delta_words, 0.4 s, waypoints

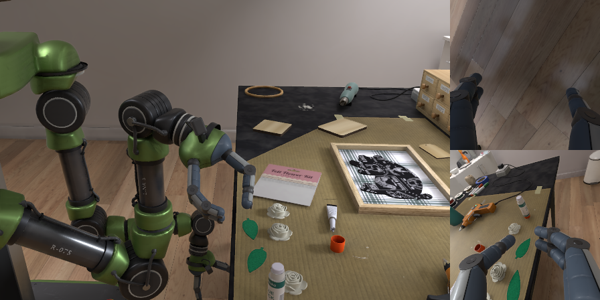R 11 339 534, 39 53 -75, -92 23 -31, 30, tips 0 -24 146, 12 23 146, -12 23 146. L -18 951 998, 49 86 -13, -82 41 -41, 126, tips 0 75 145, 12 -74 147, -12 -74 147. Camera 1187, 0 41 91, 100 0 0

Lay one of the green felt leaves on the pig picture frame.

R left 3 up 2 near 1 tipaway 5 cw 1 tipleft 1 open 1t500500500i500501500m500501500 L up 96 tipaway 0
